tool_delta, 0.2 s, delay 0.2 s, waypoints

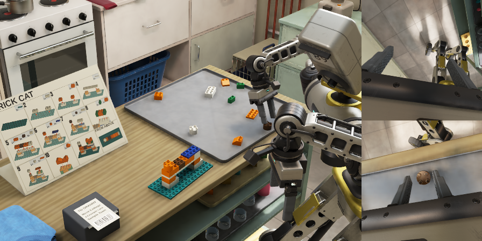R 325 1031 1703, 26 93 -25, -69 0 -72, 43. L 230 798 962, 0 100 0, -9 0 100, 110. Base. Camera 1081, 0 52 85, 100 0 0

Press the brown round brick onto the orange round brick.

R490502522500500500500 L500500500 B499500500
